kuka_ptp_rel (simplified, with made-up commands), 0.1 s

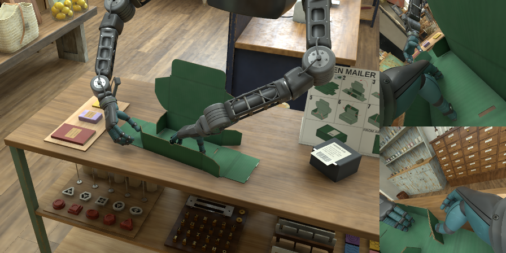R joints 50 43 -89 66 -22 30 147, 549 -159 892, -26 78 -57, 96 23 -13, 40, tips 14 20 124, 21 75 125, 4 75 125, -12 76 121. L joints 51 29 -85 74 97 -42 -61, 481 39 855, -2 -4 -100, -1 100 -4, 93, tips 17 11 124, 21 -95 127, 5 -99 124, -13 -102 122. Torso joints 509. Base. Camera 1488 665 1776, -70 -44 -57, -53 85 1

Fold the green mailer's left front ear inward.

R: PTP_REL {A1 0.13, A2 -0.40, A3 -0.62, A4 1.39, A5 -0.26, A6 -1.83, A7 0.60}
R: GRIP(42.3)
L: GRIP(79.3)
